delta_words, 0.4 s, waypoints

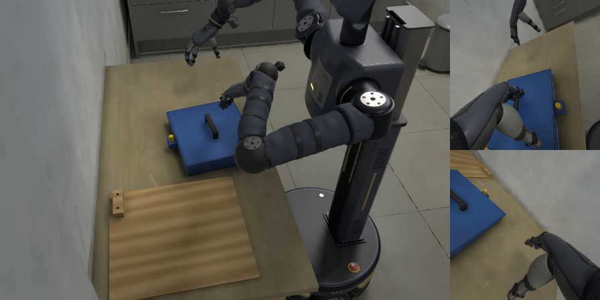R -80 877 1443, 0 100 0, -91 0 -42, 96, tips 15 -12 123, 21 102 125, 4 107 125, -13 107 121, -28 104 102. L 54 892 1143, 0 100 0, 75 0 -66, 96, tips 15 9 124, 21 -103 125, 4 -102 126, -12 -101 122, -28 -101 104. Base. Camera 1040, 0 69 73, 100 0 0

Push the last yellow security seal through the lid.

R right 0 tipaway 0t500500500i500504499m500501499r500500500l500499500 L left 39 up 36 near 96t500503499i500497499m500496499r500495499l500497498 B500500500
